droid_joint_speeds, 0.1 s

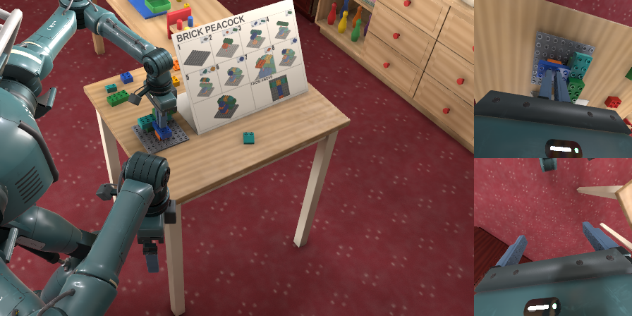R joints 109 47 -88 116 -72 98 -109, 382 -167 213, 0 0 -100, 0 100 0, 110. L joints 94 77 -99 121 88 -85 73, 367 333 65, -1 0 -100, -49 87 1, 7. Torso joints 244. Base. Camera 462 -736 1077, 8 67 -74, 100 -6 6

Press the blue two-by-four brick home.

[0.00, -0.01, 0.00, -0.01, 0.00, 0.00, 0.00, 0.00, -0.05, 0.01, -0.03, 0.00, -0.05, 0.06, 0.00, 0.92, 0.000, 0.000, 0.000, 0.00]
